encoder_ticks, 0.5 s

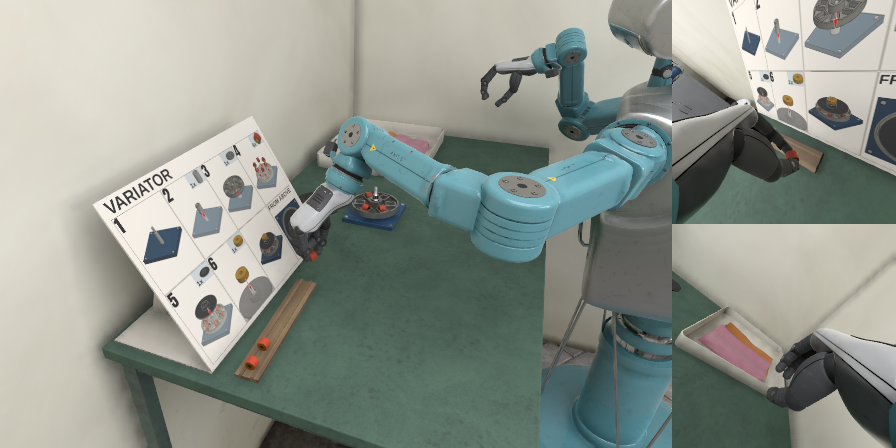R joints 72 30 -26 135 36 -112 41, 533 -170 204, 34 5 -94, 93 15 35, 24, tips 15 27 124, 21 66 125, 4 66 125. L joints 121 86 -100 99 59 -92 99, 493 583 88, 12 -10 -99, -11 -99 9, 3, tips 15 -34 124, 16 -58 126, 7 -45 62. Torso joints 162. Base. Camera -22 1084 565, 58 -64 -50, -74 -67 0
2862,2390,1754,3589,2452,778,2520,24,15,27,124,21,66,125,4,66,125,3420,3022,905,3179,2722,1005,3170,3,15,-34,124,16,-58,126,7,-45,62,162,0,0,2048

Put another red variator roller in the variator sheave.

2862,2390,1754,3589,2452,779,2520,24,15,27,124,21,66,125,4,65,125,3409,3018,943,3287,2764,1076,3073,0,16,-44,121,18,-47,121,7,-45,62,162,0,0,2048
